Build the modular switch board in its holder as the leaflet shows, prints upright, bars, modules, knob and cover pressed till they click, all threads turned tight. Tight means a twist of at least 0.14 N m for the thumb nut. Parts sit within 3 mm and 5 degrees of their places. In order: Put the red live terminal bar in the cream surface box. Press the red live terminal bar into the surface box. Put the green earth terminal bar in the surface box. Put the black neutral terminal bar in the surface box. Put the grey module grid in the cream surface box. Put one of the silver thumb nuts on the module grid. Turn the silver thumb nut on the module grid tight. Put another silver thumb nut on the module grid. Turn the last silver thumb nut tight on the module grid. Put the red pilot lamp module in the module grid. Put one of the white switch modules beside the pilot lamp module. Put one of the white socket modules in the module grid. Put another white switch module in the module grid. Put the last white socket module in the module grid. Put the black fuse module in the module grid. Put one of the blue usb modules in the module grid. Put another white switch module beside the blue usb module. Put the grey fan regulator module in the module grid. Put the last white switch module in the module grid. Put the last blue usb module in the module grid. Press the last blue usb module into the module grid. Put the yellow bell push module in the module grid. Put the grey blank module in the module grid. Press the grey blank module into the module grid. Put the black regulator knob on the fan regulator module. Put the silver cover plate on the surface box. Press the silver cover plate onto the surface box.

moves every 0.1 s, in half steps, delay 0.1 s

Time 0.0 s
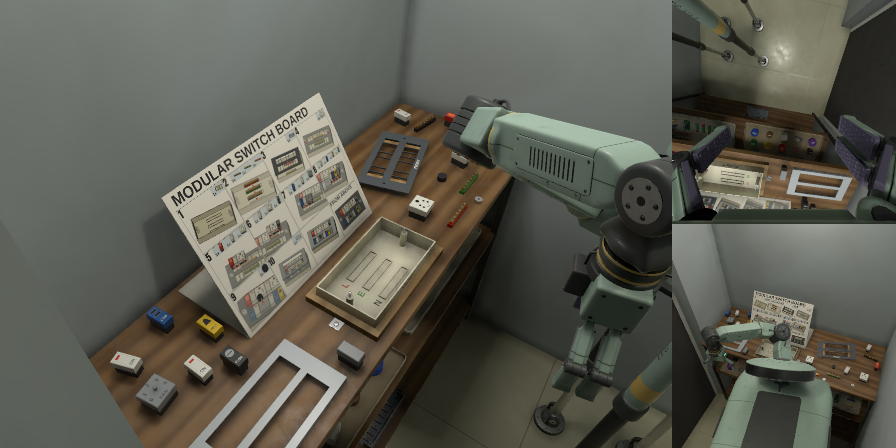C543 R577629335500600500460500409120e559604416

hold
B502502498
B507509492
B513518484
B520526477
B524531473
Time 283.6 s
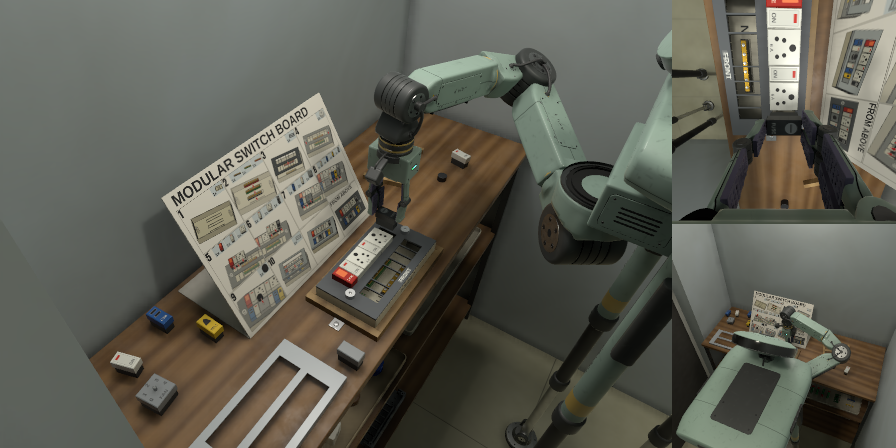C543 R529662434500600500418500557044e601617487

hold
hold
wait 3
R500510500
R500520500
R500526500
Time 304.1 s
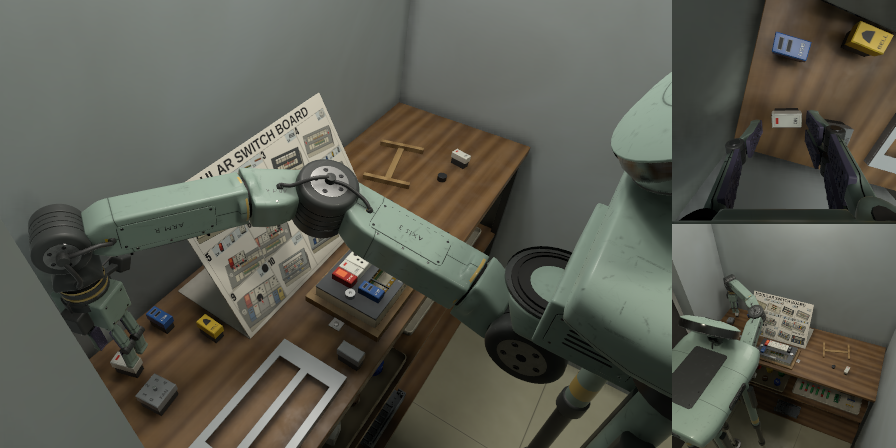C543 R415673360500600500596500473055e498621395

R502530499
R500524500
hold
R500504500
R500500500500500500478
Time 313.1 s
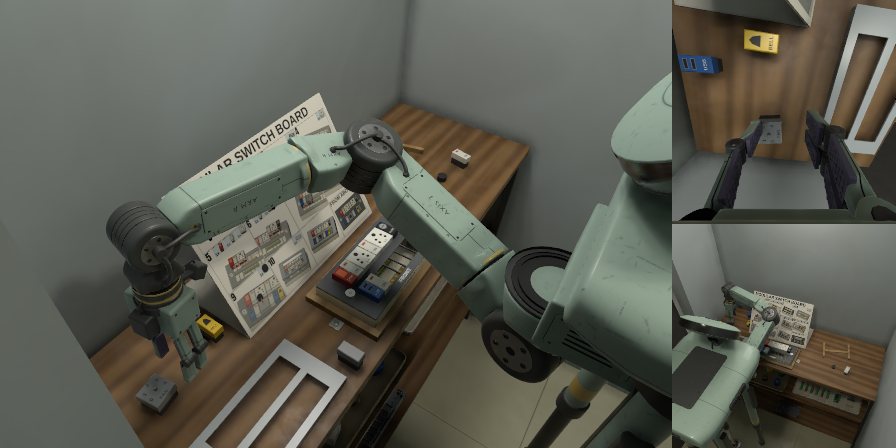C543 R437667350498600492589499455055e509615407

R474528488
R490520498500500503500
R497508500
hold
hold
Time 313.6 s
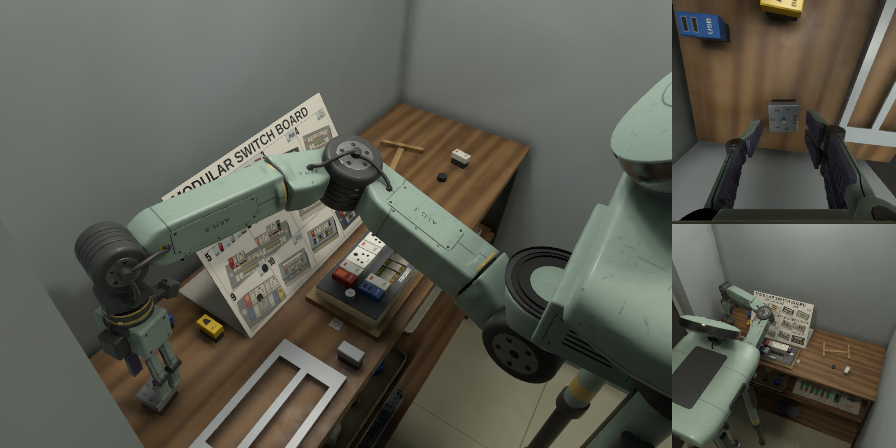C543 R432671347497600492590500456055e507617405

hold
R500514500
R499530498500498500500
R499536498
R499532496
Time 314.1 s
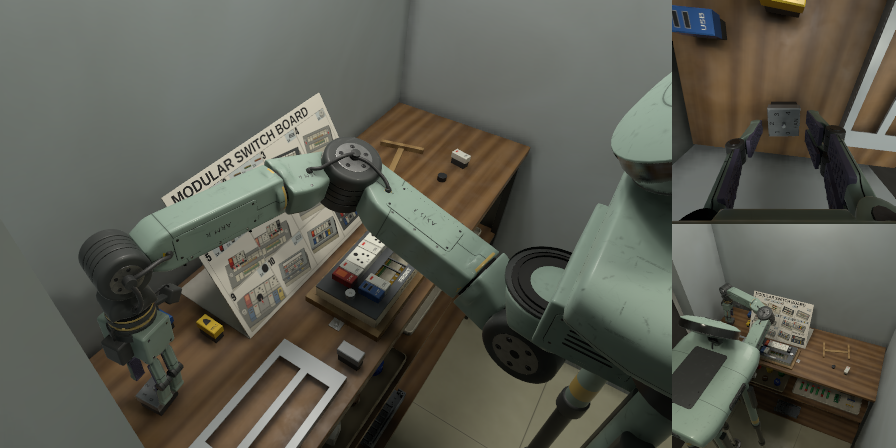C543 R432676347497600492590500457055e506619406

R500518497
R500506500
hold
R500500500500500500478
R500500500
hold
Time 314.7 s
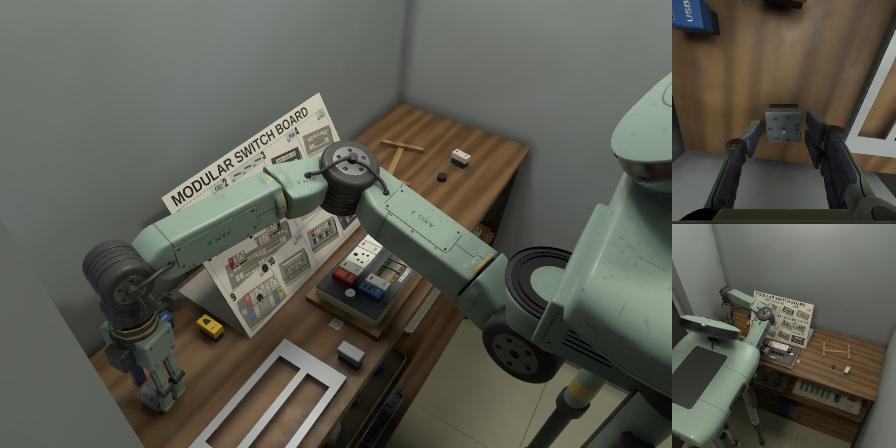C543 R432679347496600492590500457053e506621406

hold
hold
hold
hold
hold
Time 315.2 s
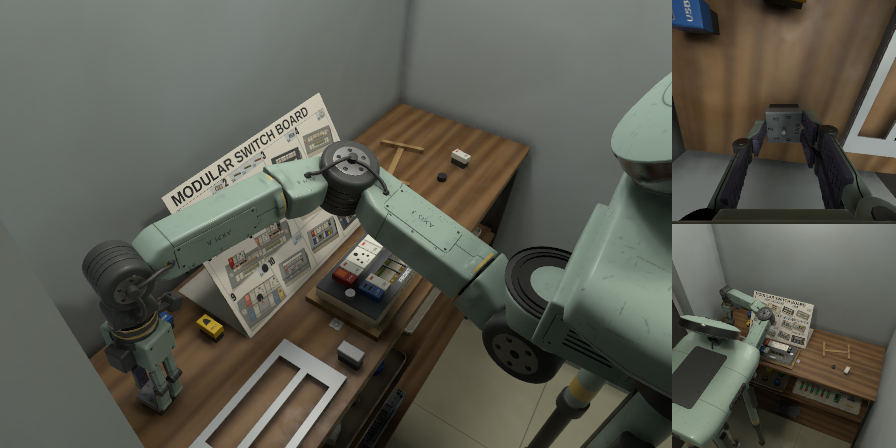C543 R432679347496600492590500457044e506621406

R500484500
R500464500
R504438502e505480496
R510422505
R534426521500502500500
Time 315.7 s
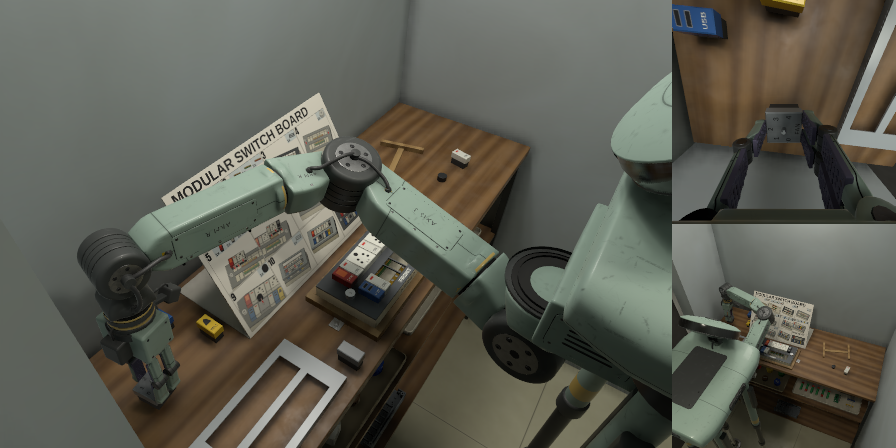C543 R432669347496600492590500457044e508616405

R559442539500504500500
R579468548500504500500
R588488553500504497500
R591500556500504497500
R591500556
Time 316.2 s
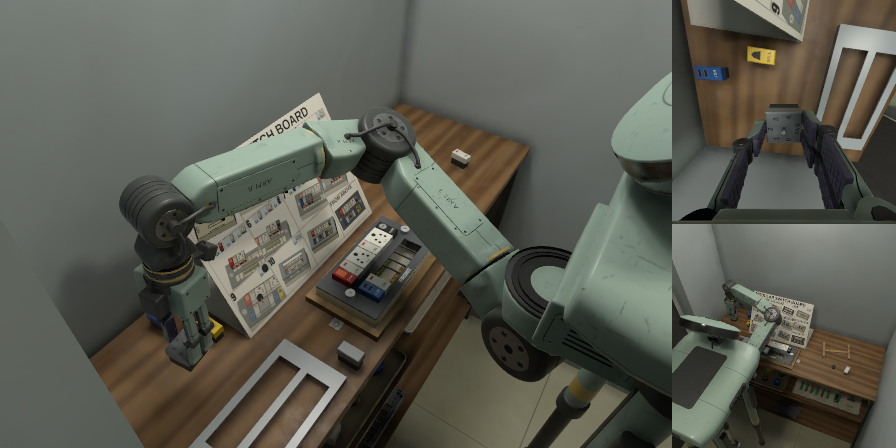C543 R450659358495600493588501453044e526610420

R591500556499504498500e587506555
R589502555e590510549
R589502555500504497500e592510542
R592502555500504497500
R589500555500504497500
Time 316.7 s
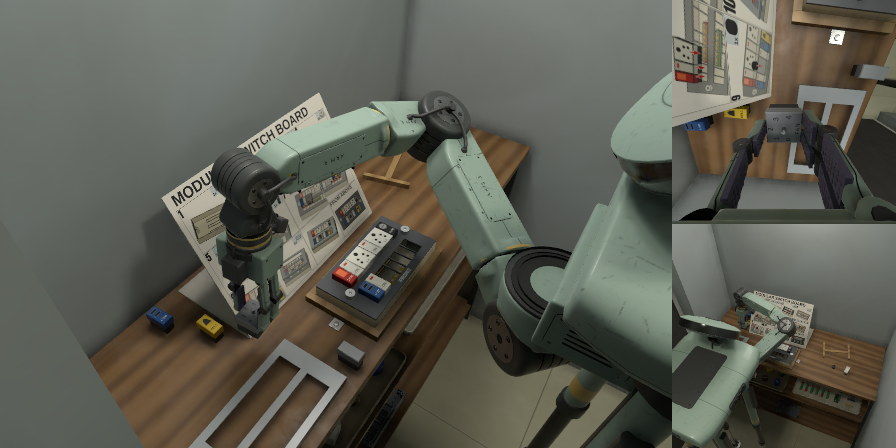C543 R475659373495600493587501450044e552612433

R589500555500504497500
R589500555499504498500e603526522
R588502553499504498500e604532516
R589502555500504497500e609526507
R589500555500504497500e621502488
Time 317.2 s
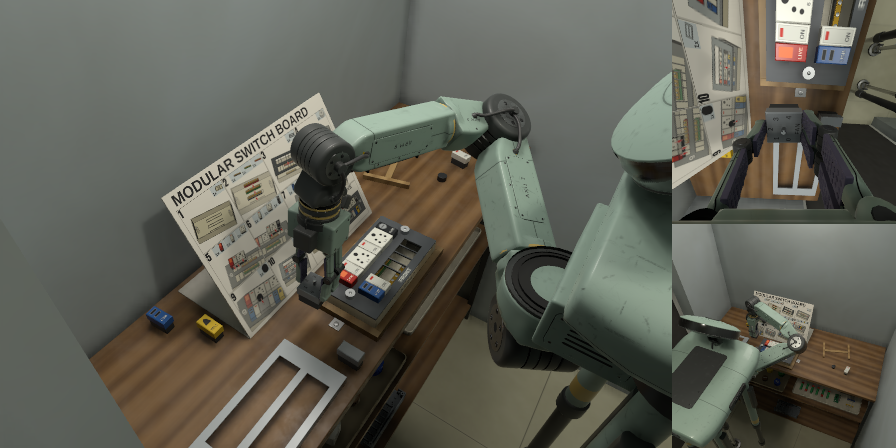C543 R497659387495600492585501447044e575617437

R589500555e625502480
R589500555500504500500e620504468
R585502553500504500500e615502459
R576504545499504498500
R551514532
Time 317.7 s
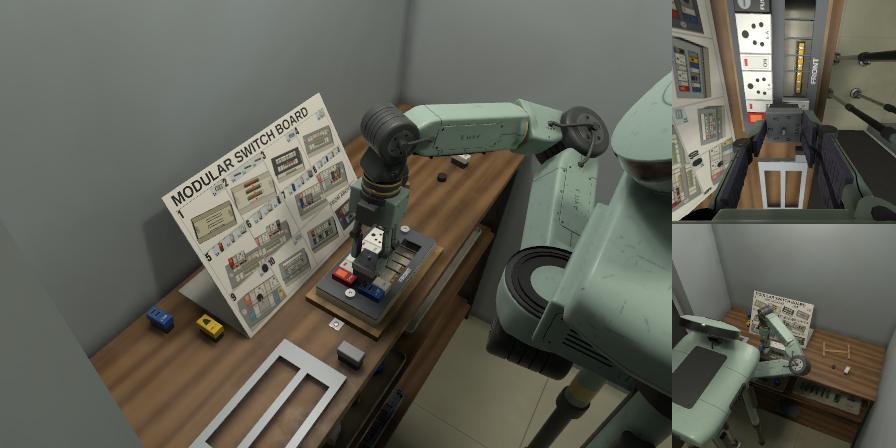C543 R523659403494600493583501444044e613620429

R527524519
R511518506
hold
R500500500
hold
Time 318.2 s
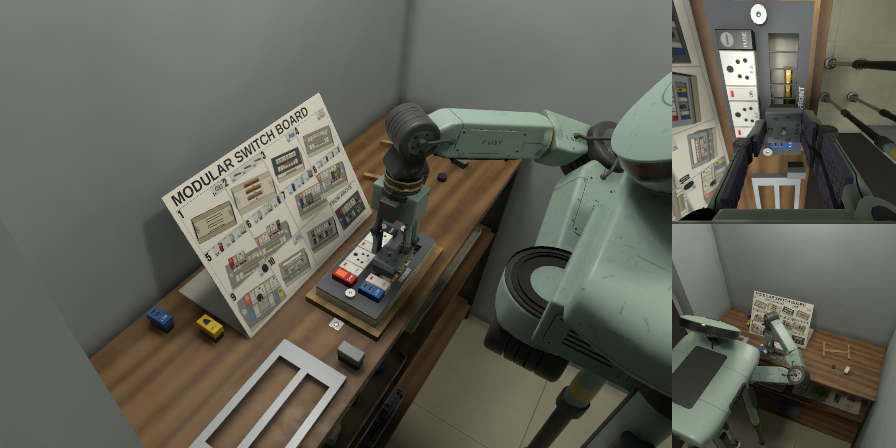C543 R528662406495600492582500443044e617623428

hold
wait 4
R500510500
R498520501
R498526501
R500524500
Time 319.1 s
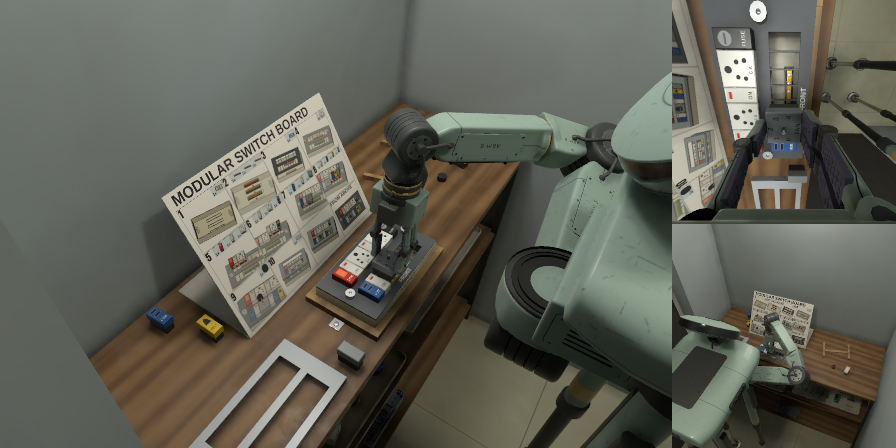C543 R528666406495600492583500444044e618624428

R500520500
R500516500
R500516500
R500514500
R500508500
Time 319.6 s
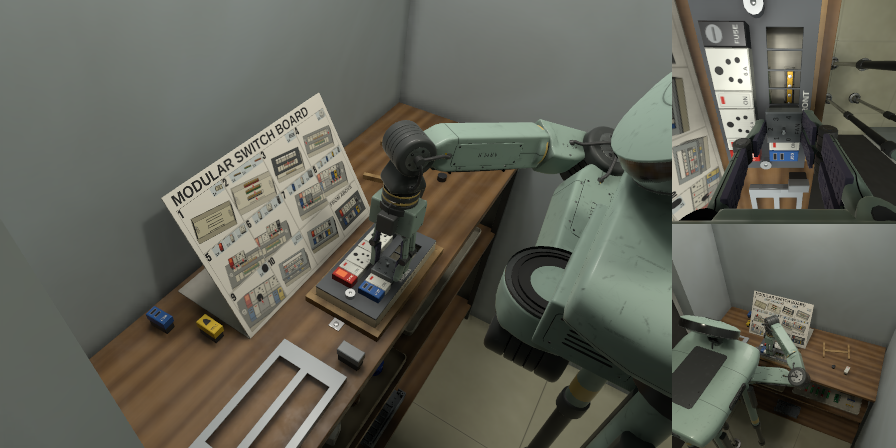C543 R528671406495600492582500443044e618627428

hold
R500500500
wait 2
R500506500
R500514500
R498516501
R498516501
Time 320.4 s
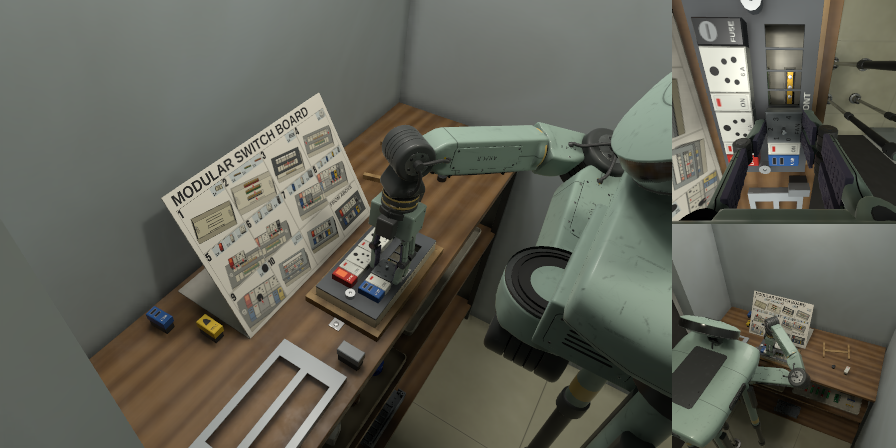C543 R528672406495600492583500444044e618627428

R498518501
hold
hold
R500508500500500500510
R500502500500500500504
R500500500
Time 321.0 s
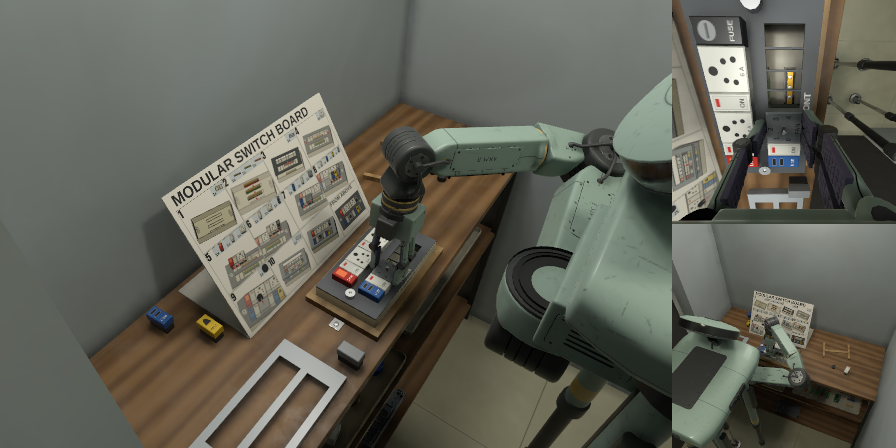C543 R528673406495600492583500444044e618627428

R503492500
R503478503
R508468512502502499500
R521472540502504499500e522504489
R537484568502504499507e542504475
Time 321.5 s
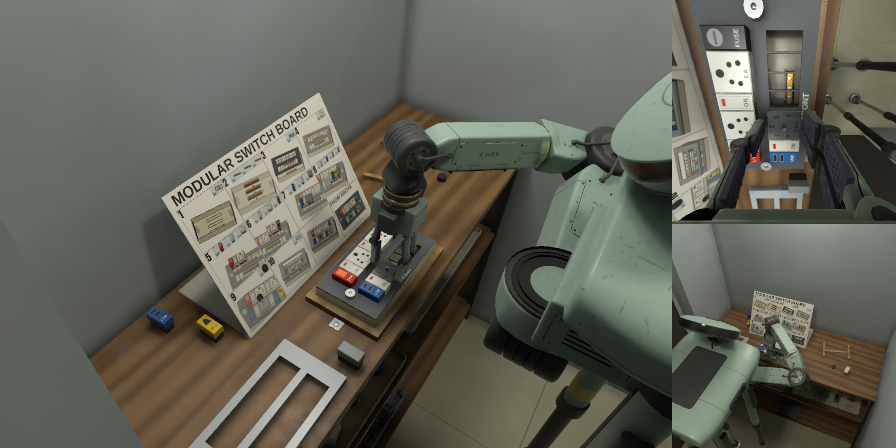C543 R529669407495600493582500443048e619625427

R549494587502506499500e551498464
R554498593502506499500e553480454
R554500593502506499500e541486462
R554500596503506497500e529492472
R554500596503506497500e523480472
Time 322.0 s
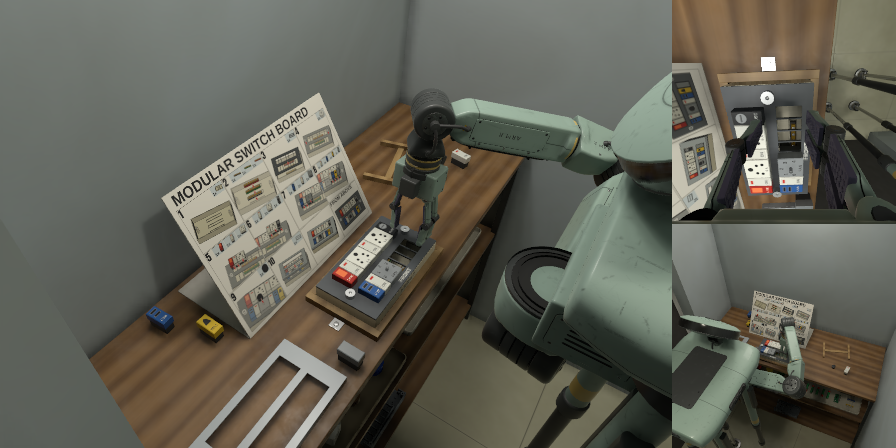C543 R543667432496600494579499438055e633624417

R554500596504506499500e516476476
R551500593504506499500e509496489
R552500595503506497500
R552502595503506497500
R552500598505506496500
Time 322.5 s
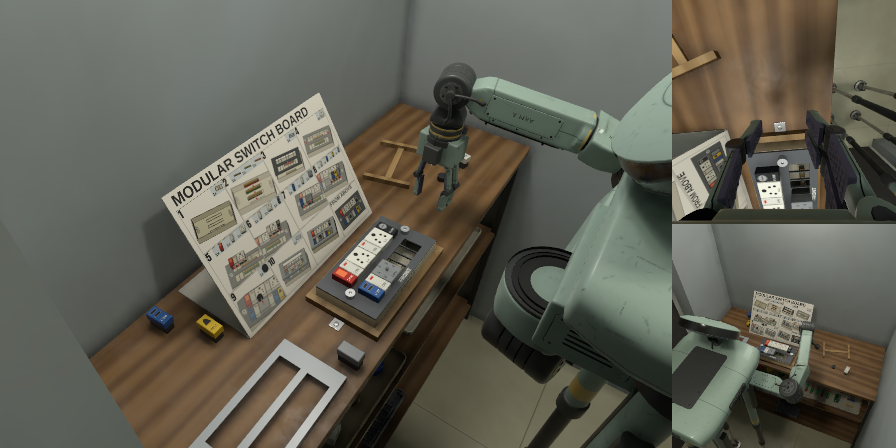C543 R556667455497600495576499435055e635623414

R551500596504506499500
R551500596504506499500
R554500596503506497500
R551500593505506496500
R550500595506506498500
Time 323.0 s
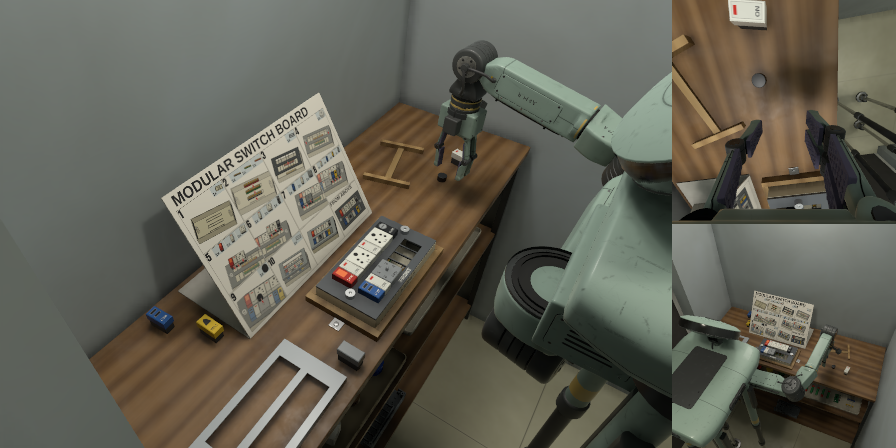C543 R571667482498600497572499430055e631624418

R551502596504506499500
R549504590503506497500
R542508580505506496500
R526518554
R512528529
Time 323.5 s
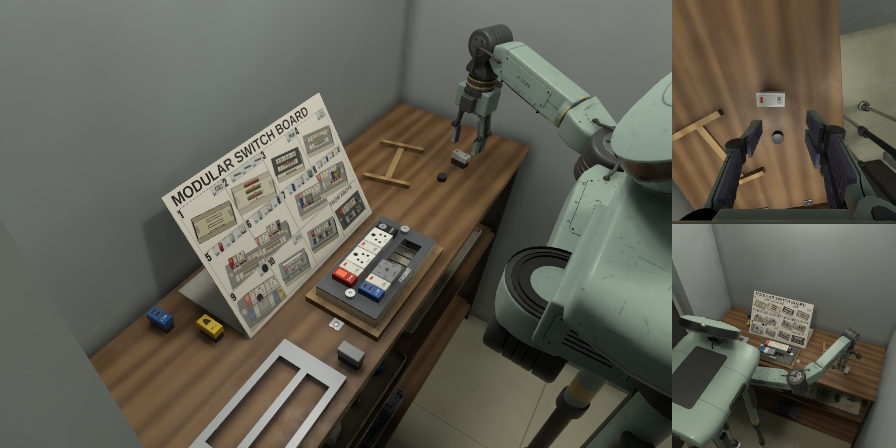C543 R586668507500600499567500426055e620625427

R502520511
hold
hold
hold
R494506505500498500500
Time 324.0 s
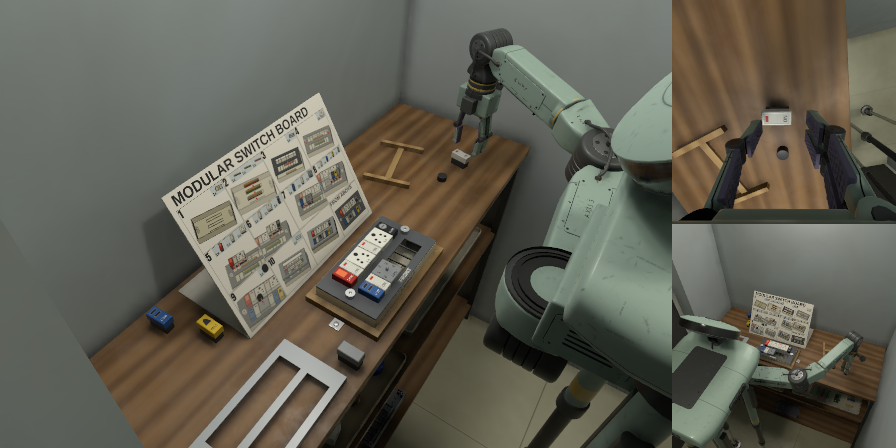C543 R586671509500600500568500426055e620626427

R489512512
R491522511
R497528505
R498528501
R500524500
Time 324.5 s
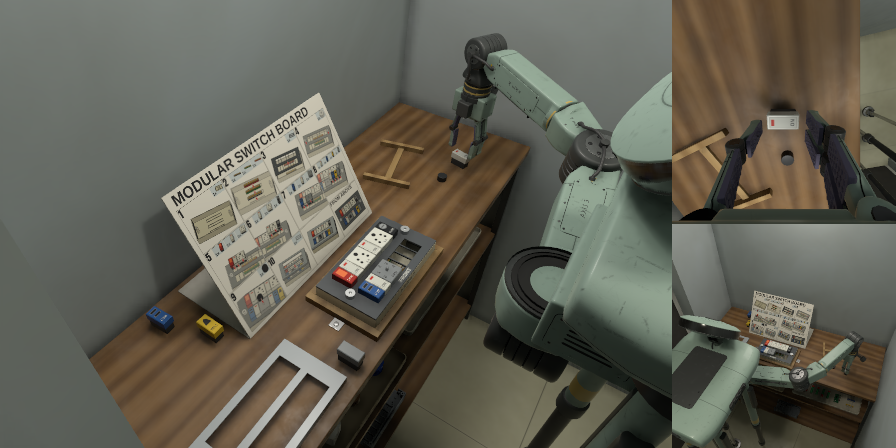C543 R585676511500600500568500427055e618629429

R500514500
hold
hold
R500500500500498500478
hold
hold
